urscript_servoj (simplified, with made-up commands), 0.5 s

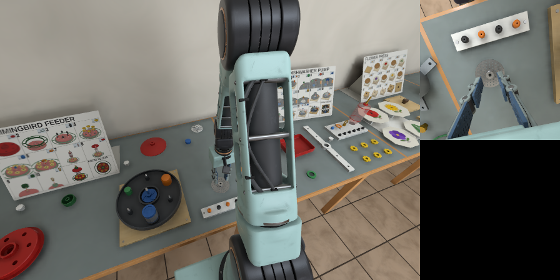R joints 8 31 -3 128 5 22 -17, 395 -70 62, -1 1 -100, -2 100 1, 36. Torso joints 439. Base. Camera -3 110 728, 67 -22 -71, -31 -95 0
servoj([0.1403, 0.5392, -0.0584, 2.2304, 0.0917, 0.3806, -0.2923])
rq_move(188)
set_torso([0.439])
set_base([0.000, 0.000, 0.0000])

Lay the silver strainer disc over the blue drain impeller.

servoj([0.1528, 0.6280, -0.0440, 2.2197, 0.0988, 0.3018, -0.2990])
